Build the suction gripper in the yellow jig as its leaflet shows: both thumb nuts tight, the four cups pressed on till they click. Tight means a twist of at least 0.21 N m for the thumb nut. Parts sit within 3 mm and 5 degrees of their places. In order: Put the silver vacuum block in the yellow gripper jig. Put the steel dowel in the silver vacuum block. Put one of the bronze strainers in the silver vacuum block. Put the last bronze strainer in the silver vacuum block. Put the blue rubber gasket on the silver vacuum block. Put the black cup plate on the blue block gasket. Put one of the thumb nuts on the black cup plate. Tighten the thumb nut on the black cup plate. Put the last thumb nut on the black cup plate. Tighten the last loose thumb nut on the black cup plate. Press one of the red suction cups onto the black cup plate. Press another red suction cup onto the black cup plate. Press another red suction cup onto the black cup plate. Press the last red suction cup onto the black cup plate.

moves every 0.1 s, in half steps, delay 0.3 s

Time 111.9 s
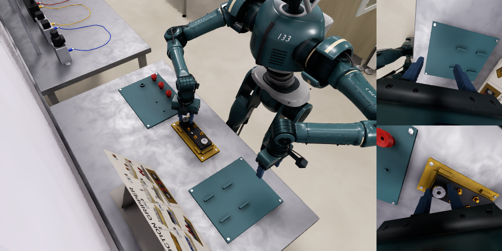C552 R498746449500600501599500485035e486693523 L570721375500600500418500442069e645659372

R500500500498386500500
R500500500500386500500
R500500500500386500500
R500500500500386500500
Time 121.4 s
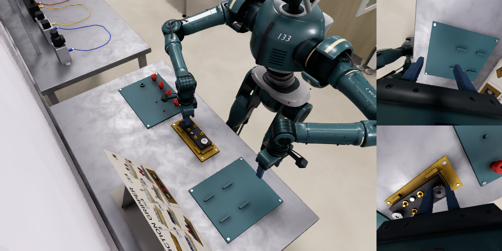C552 R498746449500600500487500599026e484685523 L570721375500600500418500442069e645659372

R500500502502614500500
R500500500502614500500
R500500500502614500500
R500500500500614500500
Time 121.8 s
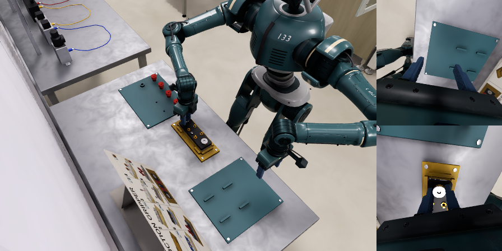C552 R498746449500600500566500575026e485688523 L570721375500600500418500442069e645659372

R500500500500614500500
R500500500500614500500
R502500500500616500500
R502500500500614500500
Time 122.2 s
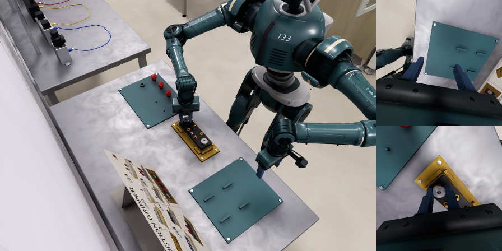C552 R498746449500600500600500499026e486691523 L570721375500600500418500442069e645659372

R502500500500614500500
R502500500500614500500
R502500500500614500500
R502498500500614500500
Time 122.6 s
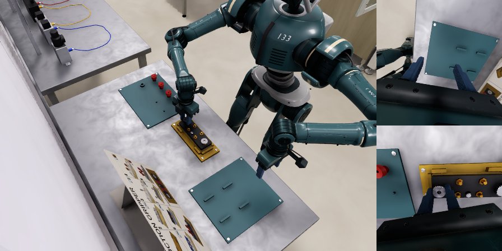C552 R498746449500600500565500424026e487695524 L570721375500600500418500442069e645659372

R502498498500614500500
R502498498500614500500
R502498498500610500500
R502498498500586500500
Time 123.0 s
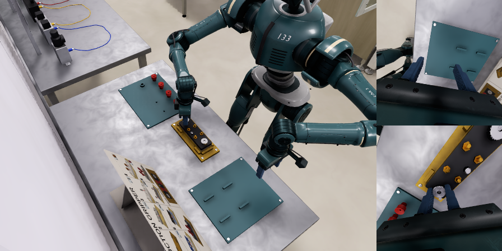C552 R498746449500600500485500401026e489700524 L570721375500600500418500442069e645659372

R502498498500556500515
R502498498500530500510
hold
hold
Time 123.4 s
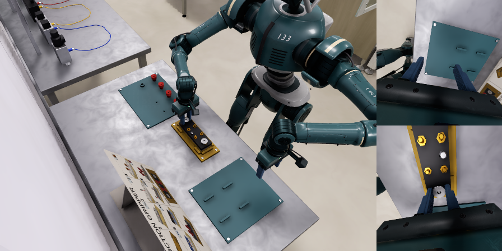C552 R498746449500600500421500439026e492704523 L570721375500600500418500442069e645659372

R498502500500492500500
R498500500500452500500
R500500500500408500500
R500500500500388500500
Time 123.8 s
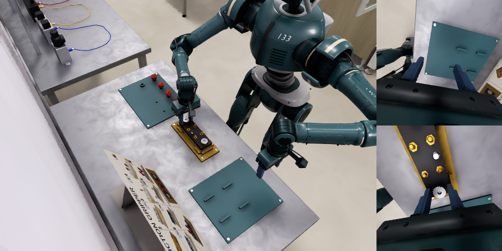C552 R498746449500600500413500450036e492705523 L570721375500600500418500442069e645659372

R500500500500386498500
R500500500500386498500
R500500502500386500500
R500500502500386500500
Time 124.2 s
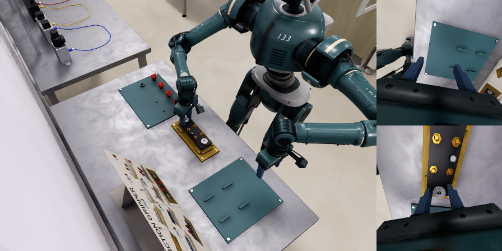C552 R498746449500600500453500412036e490702523 L570721375500600500418500442069e645659372

R500500500498386500500
R500500500500388500500
R500500500500386500500
R500500500500386500500
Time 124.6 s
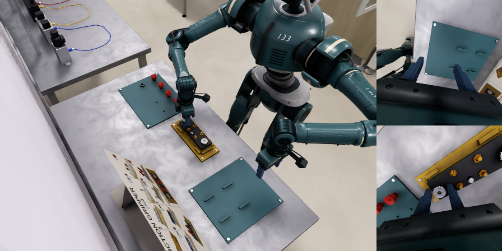C552 R498746449500600501536501407036e488697523 L570721375500600500418500442069e645659372

R500500500498386500500
R500500500500386498500
R500500500500386498500
R500498500500386500500
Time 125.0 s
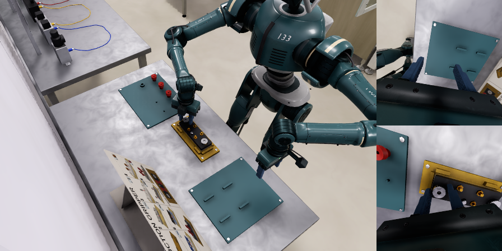C552 R498746449499600500594501465036e486692523 L570721375500600500418500442069e645659372

R500500500500386500500
R500500500500386500500
R500500500500386500500
R500500500500386498500
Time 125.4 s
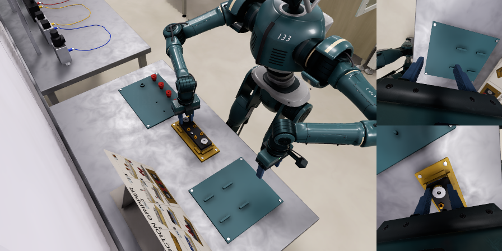C552 R498746449500600501588500548036e485689523 L570721375500600500418500442069e645659372

R500500500500386498500
R500500500498386500500
R500500500498386500500
R500500500500386500500
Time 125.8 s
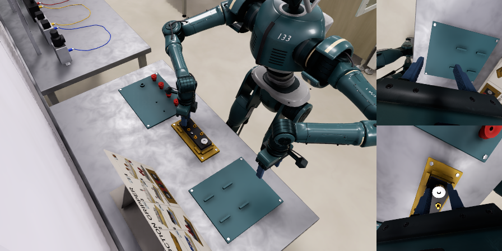C552 R498746449500600501521500598036e484685522 L570721375500600500418500442069e645659372

R500500500500386500500
R500498500500384500500
R500500500500390500479
R500500500500414500500
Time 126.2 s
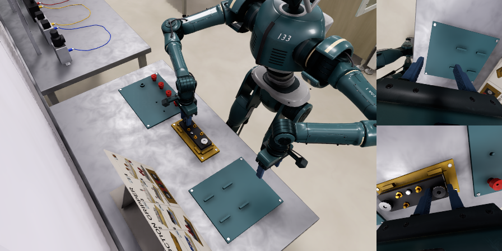C552 R498746449500600500441500581036e483683522 L570721375500600500418500442069e645659372

R500500500500444500500
R500500500500472500500
hold
R500500500500498500500
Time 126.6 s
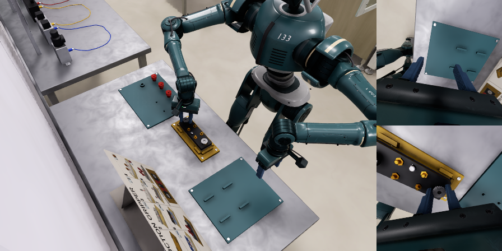C552 R498746449500600500401500516027e483680522 L570721375500600500418500442069e645659372

hold
hold
hold
R500500500500548500500
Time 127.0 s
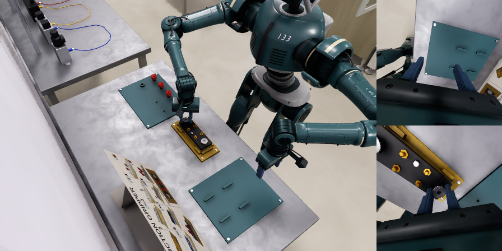C552 R498746449500600500400500503027e483680522 L570721375500600500418500442069e645659372

R500500500500596500500
R500500500500612500500
R500500500500614500500
R500500500500614500500
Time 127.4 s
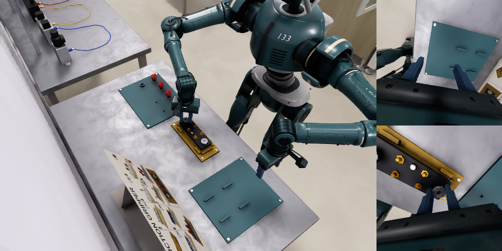C552 R498746449500600500404500527027e483681522 L570721375500600500418500442069e645659372

R500500500500614500500
R500500500502614500500
R500500500502614500500
R500500500500616500500
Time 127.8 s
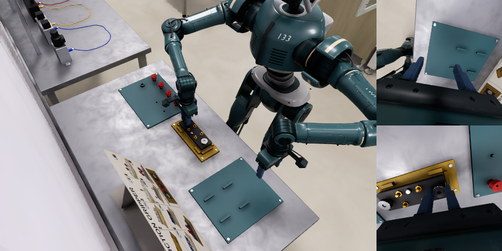C552 R498746449500600500457500590027e483683522 L570721375500600500418500442069e645659372

R500500500500614500500
R500500500502614500500
R500500500502614500500
R500500500500614500500
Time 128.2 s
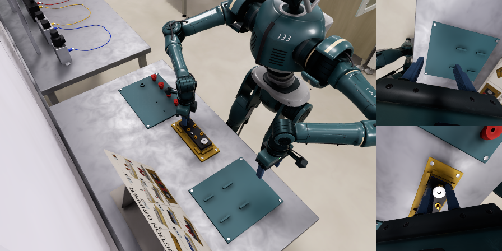C552 R498746449500600500540500592027e484686523 L570721375500600500418500442069e645659372

R500500500500614500500
R500500500500614500500
R500500500500614500500
R500500500500616500500
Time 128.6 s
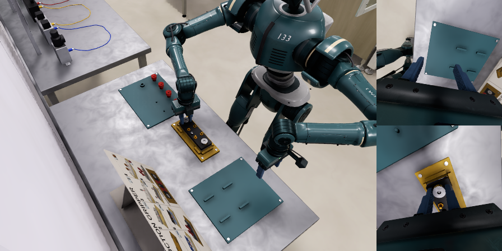C552 R498747449500600500595500531027e485689523 L570721375500600500418500442069e645659372

R500500500500614500500
R500500500500614500500
R502498500502614500500
R502498500502614500500
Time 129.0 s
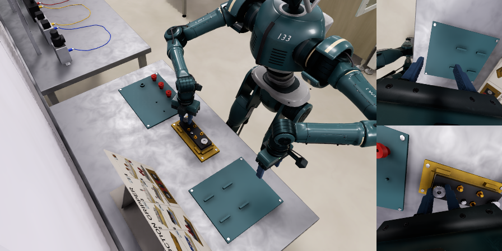C552 R498747449500600500586500448027e486693523 L570721375500600500418500442069e645659372

R502498500500614500500
R502498500500614500500
R502498500500616500500e514530498
R502498498500614500500
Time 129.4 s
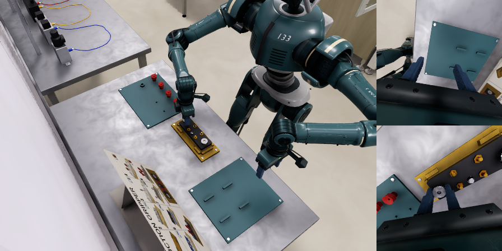C552 R498747449500600500518500402027e488697523 L570721375500600500418500442069e645659372

R500498498500608500500
R500498498500586500500
R502498498500558500515
R502498498500528500509
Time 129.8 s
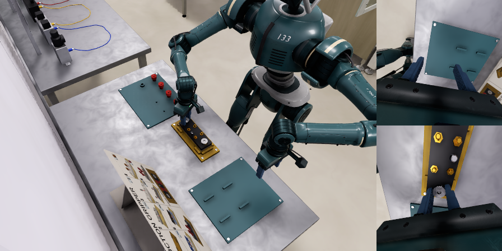C552 R498747449500600500438500422027e491703523 L570721375500600500418500442069e645659372

hold
R498502502500502500500
R498502502500492500500
R500500500500452500500
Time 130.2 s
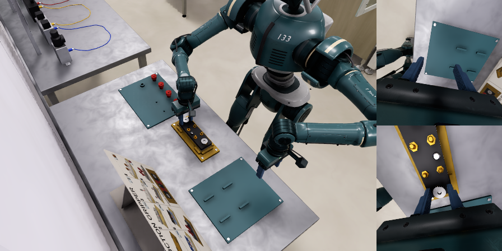C552 R498746449500600500414500449036e492706523 L570721375500600500418500442069e645659372

R500500500500410500500
R500500500500390500500
R500500500500386500500
R500500500500386500500
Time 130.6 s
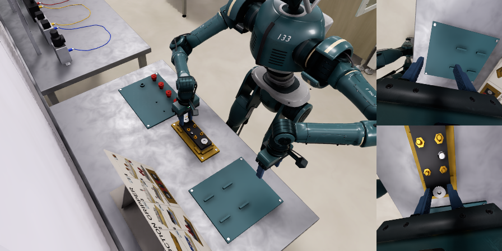C552 R498747449500600500428500430036e492705523 L570721375500600500418500442069e645659372

R500500502500386500500
R500500500500386500500
R500500500500386500500
R500500500500386500500
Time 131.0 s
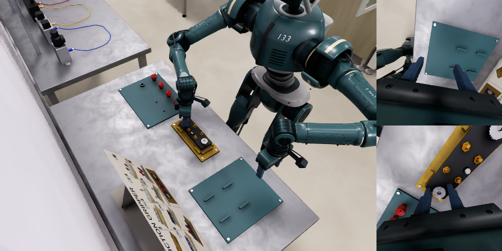C552 R498747449500600500505500400036e489700523 L570721375500600500418500442069e645659372

R500498500500386498500
R500500500500386498500
R500500500500388500500
R500500500500386500500
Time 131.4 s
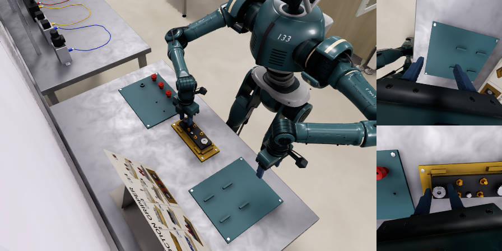C552 R498747449500600500579500438036e487695523 L570721375500600500418500442069e645659372

R500500500498386500500
R500500500498386498500
R500500502500386500500
R500500500500386500500
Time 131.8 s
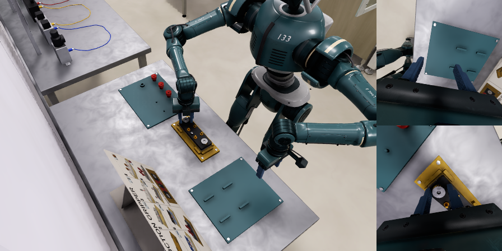C552 R498747449500600501598500518036e485691523 L570721375500600500418500442069e645659372

R500500500500386500500
R500500500500386500500
R500500500500386500500
R500500500500386498500
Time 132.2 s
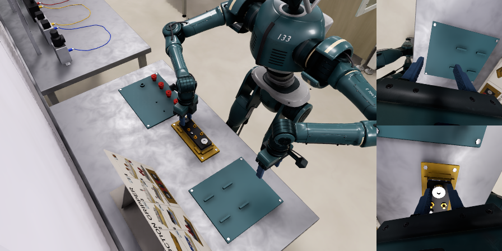C552 R498747449500600500551500586036e484687523 L570721375500600500418500442069e645659372

R500500500500386498500
R498498500500384500500
R500500500500386500500
R502500500498386500500
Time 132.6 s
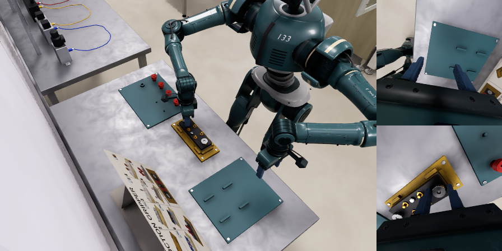C552 R498747449500600500469500595036e484685522 L570721375500600500418500442069e645659372

R500500500498392500479
R500500500500414500500
R500500500500442500500
R500500500500472500500
